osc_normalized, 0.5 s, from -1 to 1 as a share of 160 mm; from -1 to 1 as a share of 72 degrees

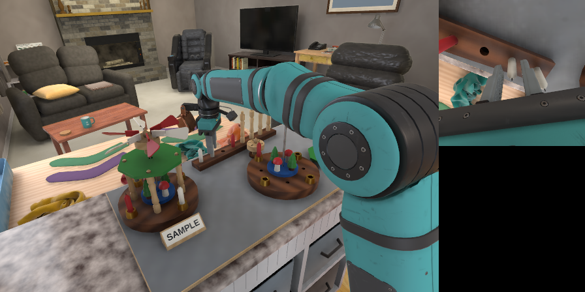R 756 -243 929, 0 0 -100, -50 87 0, 29. Camera 177 256 1350, 64 -60 -48, -70 -71 -5

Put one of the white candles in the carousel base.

[-0.001, 0.001, 0.034, 0.002, 0.002, 0.000, 0.86]
